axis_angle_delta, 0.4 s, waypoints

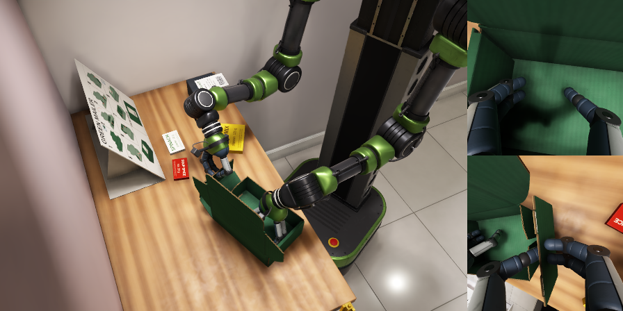R 541 -177 106, 27 22 -94, -6 -97 -24, 1, tips 0 -10 131, 12 8 131, -12 10 129. L 576 37 22, 44 4 -90, -1 -100 -6, 60, tips 0 39 146, 12 -38 147, -12 -38 146. Base. Camera 1060 364 1158, -46 -41 -79, -66 75 -1

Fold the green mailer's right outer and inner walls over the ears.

right position: 0.1 -0.4 0.0; rotation: -0.38 -0.87 -0.30 3.5; gripper: 0.0; thumb: 0.0 1.0 -0.7; index: 0.0 -0.5 -0.3; middle: 0.0 -0.7 -0.2
left position: -0.4 0.3 -1.5; rotation: -0.14 0.93 0.33 1.1; gripper: 6.2; thumb: 0.0 0.1 0.0; index: 0.0 0.0 0.0; middle: 0.0 0.0 0.2
base: 0.0 0.0 0.0
